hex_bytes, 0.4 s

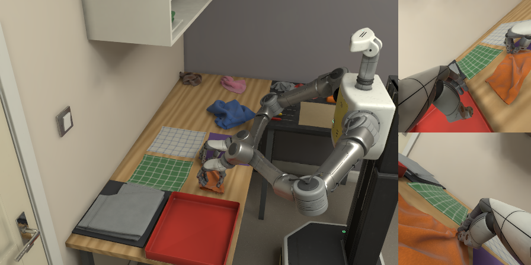R 24 1168 1618, -46 88 6, -88 -47 11, 0, tips 16 38 134, 24 51 135, 7 52 135, -11 51 131. L 56 1072 1330, -4 100 2, 92 5 -40, 39, tips 14 -23 134, 25 -78 135, 6 -78 135, -11 -79 131. Base. Camera 1195, 0 53 85, 100 0 0

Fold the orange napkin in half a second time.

8027DE826748803805FFF800800800800800800800800800800800800800800800800800800A07800800800800800800800800800800800800800800800
